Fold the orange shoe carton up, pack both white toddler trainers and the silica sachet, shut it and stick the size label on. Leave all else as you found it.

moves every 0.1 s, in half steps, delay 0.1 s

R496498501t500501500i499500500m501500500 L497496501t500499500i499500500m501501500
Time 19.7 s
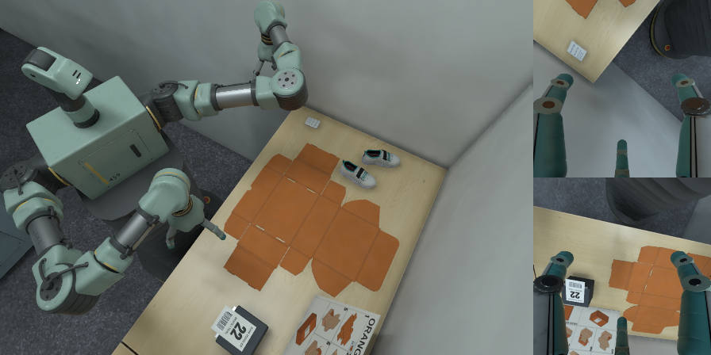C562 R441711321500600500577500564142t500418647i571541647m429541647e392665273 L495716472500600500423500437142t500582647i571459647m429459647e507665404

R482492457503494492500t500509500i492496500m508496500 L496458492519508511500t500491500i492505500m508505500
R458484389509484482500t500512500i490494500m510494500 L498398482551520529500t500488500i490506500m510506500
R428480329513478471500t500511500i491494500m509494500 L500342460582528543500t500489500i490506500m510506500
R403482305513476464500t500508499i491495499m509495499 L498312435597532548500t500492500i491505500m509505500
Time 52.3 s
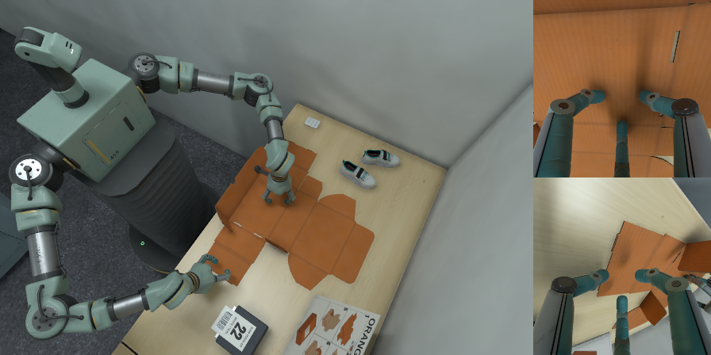C562 R448768303533586539556450566044t500470647i526515646m474515646e362704264 L500774373497600494503506600055t500536647i531482647m469482647e483707444

R506530513
R509516516 Lt500505501
R510504519
R510498519
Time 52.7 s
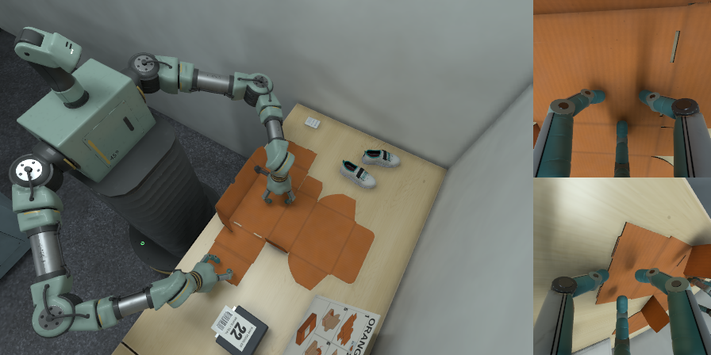C562 R450772304533586539556449566044t500470647i526515646m474515646e363707265 L500774372497600494503506600055t500536646i531482647m469482647e483707444

R508494514
R505488510 Lt500504502
R502482507
R502476507t500502499
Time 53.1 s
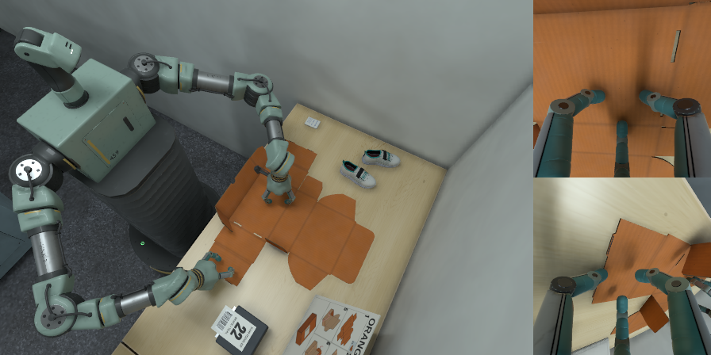C562 R450771305532587538556450566045t500468647i526515646m474515646e365706265 L500774372497600494503506600056t500536646i531482647m469482647e483707444

R502466507t500503499
R505460510
R507452515t500504499
R511448523t500505498
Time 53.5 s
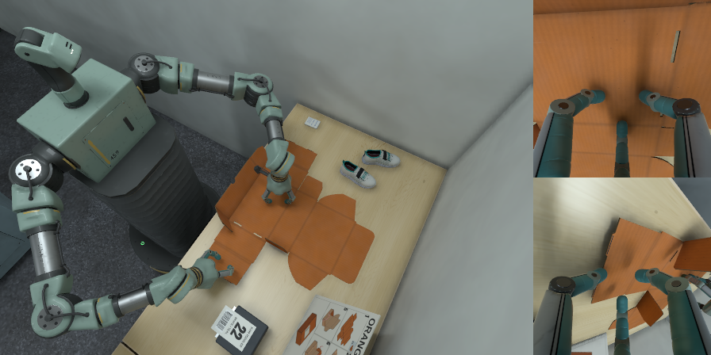C562 R451766306532587538556450566046t500467647i526515646m474515646e365704265 L500774372497600494503506600056t500536646i531482647m469482647e483707444

R516446531
R520448537t500507498
R523456542 Lt500503502
R524462545t500508499
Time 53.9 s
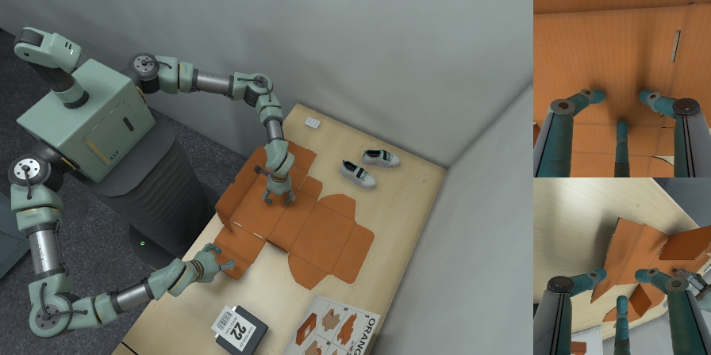C562 R453758309532587538556450566046t500467647i526515646m474515646e367699265 L500774372497600494504506600056t500536646i531482647m469482647e483707444

R522472540t500508499
R515484529
R494496494
R475508459503500499500
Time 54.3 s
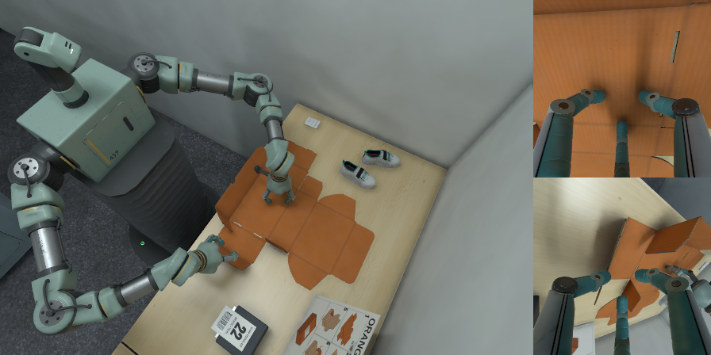C562 R455753314532587538556451566041t500474645i526515646m474515646e372696266 L500774373497600494504506600055t500535646i531482647m469482647e483707444

R467532443t500499500
R470556449t500496501
R474574461t500495501
R479576469
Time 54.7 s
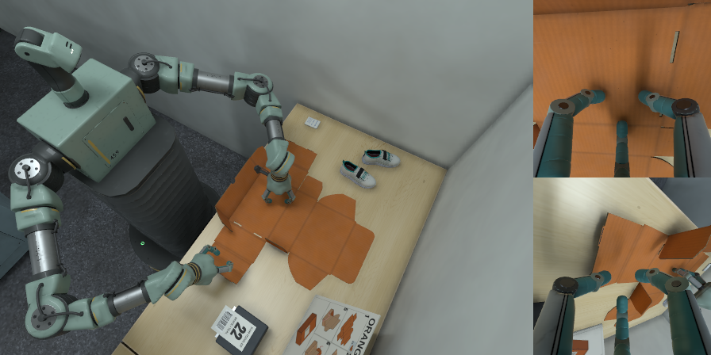C562 R451759306532586539556450566042t500473646i526515646m474515646e365699264 L500774373497600494503506600055t500535646i531482647m469482647e483707444

R487554478 Lt500504502
R493528489
hold
Lt500505502
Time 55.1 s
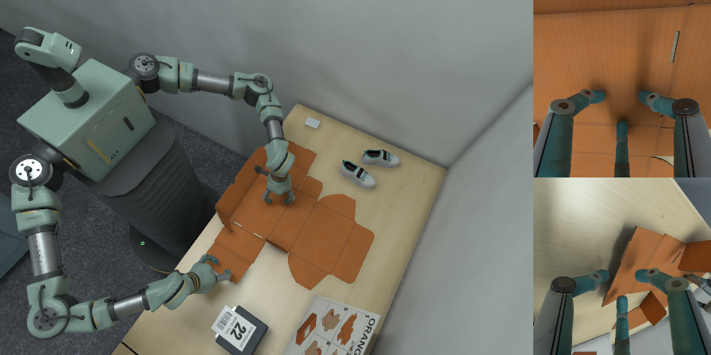C562 R449768303533586539556449566044t500470646i526515646m474515646e362705264 L500774373497600494503506600055t500535646i531482647m469482647e483707444

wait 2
R493512512503492499500
R490522526506486496500t500503500i498499500m502499500
R503522546506486496500t500504499i495497498m505497498
R519510558t500503500i497498500m502499500
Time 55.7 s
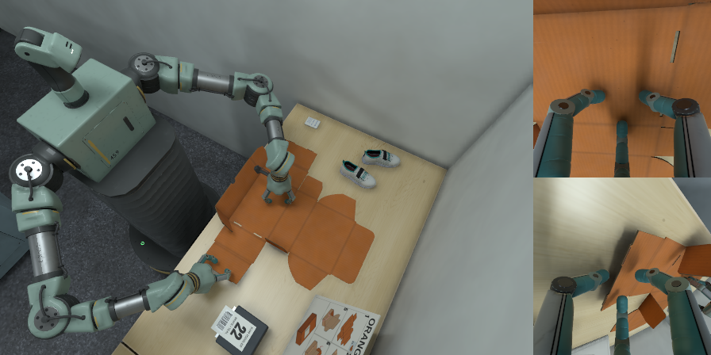C562 R448770304532586541553448567043t500470646i526515647m474515646e361707264 L500774373497600494503506600055t500536646i531482647m469482647e483707444

R522490551503492497500t500504500i496498500m503498500
R512478532503488497500m502499501
R503476514t500499501i497498501m503498501
Rt500498500i496498500m503498500
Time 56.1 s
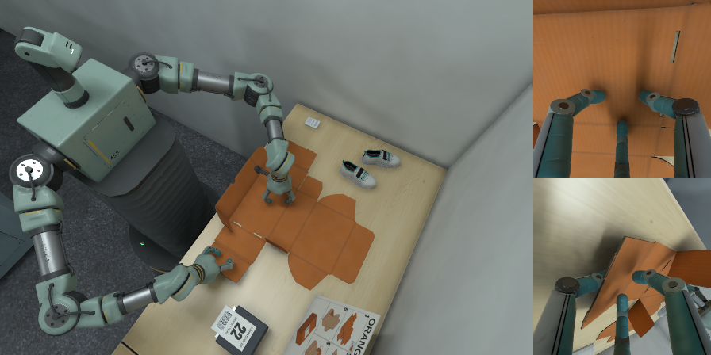C562 R450769312531584545547445569033t500475646i521512646m478513646e365708266 L500774373497600494503506600055t500535646i531482647m469482647e483707444

Ri496498500m504498500
Rt500499500i495497500m504497500
Rm504498500
Ri496497500m504498500
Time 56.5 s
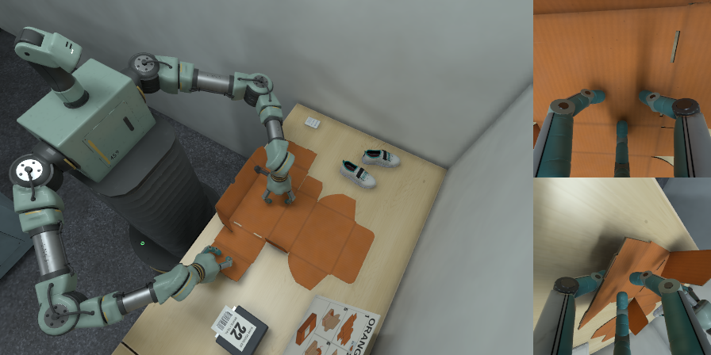C562 R450768312530583546546445570030t500473646i517510647m482511646e366708266 L500774373497600494503506600055t500536646i531482647m469482647e483707444

Ri495497500m504498500
Ri495497500m504498500
Ri495497500m504497500
Ri495497500m504497500
